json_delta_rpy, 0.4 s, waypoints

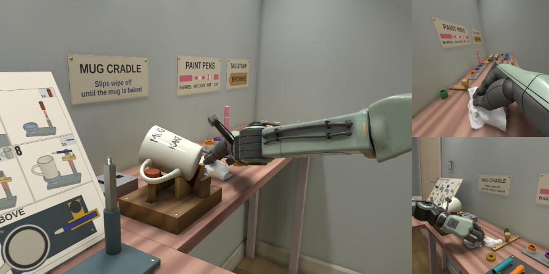R 384 -598 38, 52 -58 -63, -61 -77 21, 0, tips 21 46 150, 30 57 149, 9 58 149, -14 52 67. Base. Camera 513 215 299, -13 -96 -23, -99 13 3

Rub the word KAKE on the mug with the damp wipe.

{"arm": {"position": {"x": -0.5, "y": 0.2, "z": -4.4}, "rotation": {"roll": 0.1, "pitch": 0.1, "yaw": -0.1}, "thumb": {"thumb_x": -1.0, "thumb_y": 15.0, "thumb_z": -5.0}, "index": {"index_x": -1.0, "index_y": -3.0, "index_z": -1.0}, "middle": {"middle_x": -1.0, "middle_y": -4.0, "middle_z": -2.0}, "ring": {"ring_x": 0.0, "ring_y": 0.0, "ring_z": -0.1}}, "base": {"forward": 0.1, "left": 0.0, "turn_left": 0.0}}
